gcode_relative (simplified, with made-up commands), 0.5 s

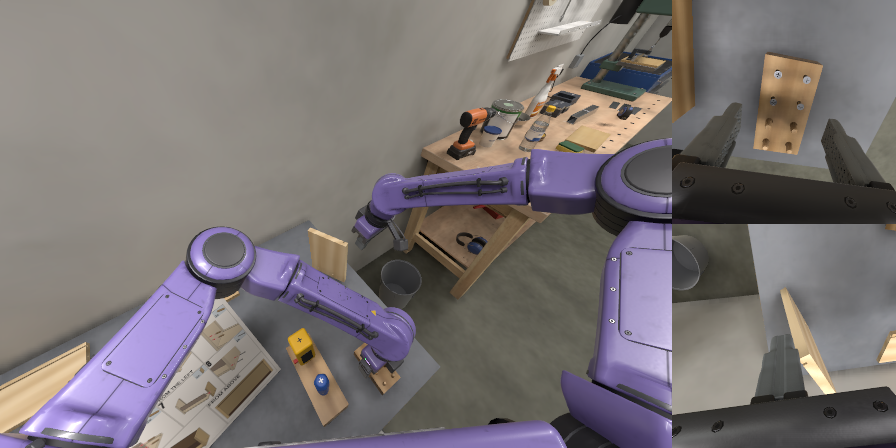R 531 -108 232, 13 21 -97, -63 77 8, 0. L 275 -126 73, 1 0 -100, 52 -85 1, 83. Base. Camera 129 -6 762, 67 -5 -74, -8 -100 0

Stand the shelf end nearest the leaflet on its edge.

T2 G91 G1 X0.4 Y-0.3 Z0.8
